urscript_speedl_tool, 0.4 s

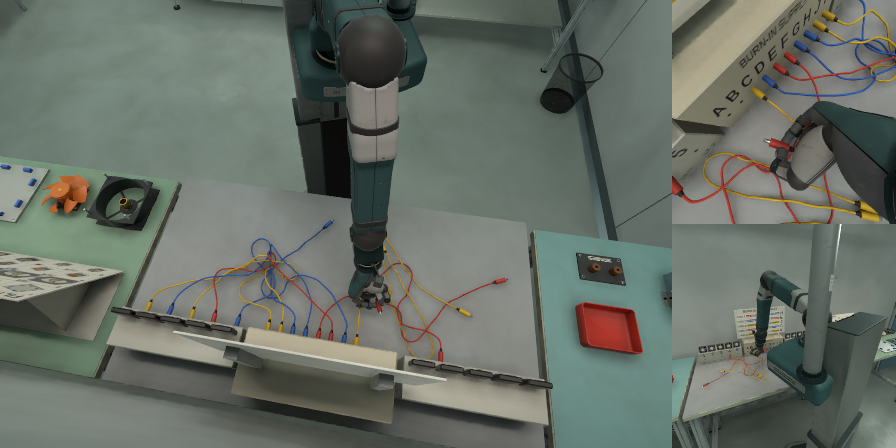R 100 873 202, 63 67 -39, -76 65 -11, 0, tips 18 36 106, 19 56 107, 6 46 62. Base. Camera 943, -1 90 44, 100 1 0

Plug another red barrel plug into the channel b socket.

speedl(in_tool([-0.005, -0.013, 0.064, -0.21, 0.10, 0.89]), a=5)
rq_move(255)
set_thumb([0.000, 0.000, 0.000])
set_index([0.000, 0.000, 0.000])
set_middle([0.000, 0.000, 0.000])
set_base([0.000, 0.000, 0.000])
